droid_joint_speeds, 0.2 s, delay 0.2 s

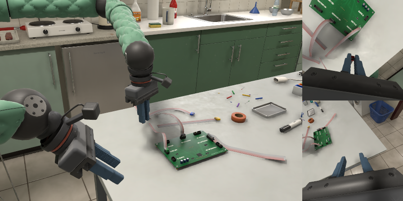R joints 95 65 -108 123 -134 46 -123, 763 -274 168, 66 25 -71, 35 -94 0, 41. L joints 90 33 -100 102 -97 77 40, 779 57 106, 7 -1 -100, -50 -87 -2, 11. Torso joints 673. Camera 882 -697 536, -10 90 -43, 99 11 1

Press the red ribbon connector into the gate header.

[0.01, 0.00, 0.00, 0.00, 0.01, 0.01, 0.00, 0.63, 0.03, -0.26, -0.05, -0.38, 0.43, 0.19, 0.40, 1.00, -0.004]
